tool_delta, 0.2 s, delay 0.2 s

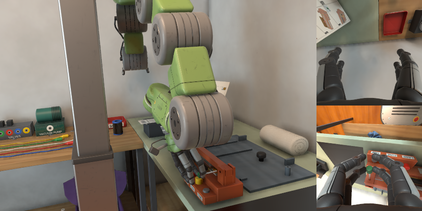R 86 381 726, 37 92 -15, -28 26 92, 12, tips 19 -14 146, 18 14 147, -18 14 147, -18 -14 147. L -147 144 1643, -2 97 26, -99 2 -15, 126, tips 18 74 147, 18 -74 147, -18 -74 147, -18 74 147. Base. Camera 472, -1 22 98, 100 6 0

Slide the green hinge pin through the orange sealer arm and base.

R496499502500502501501t500500501i500500500m500488496r500512495 L500500500 B500500500
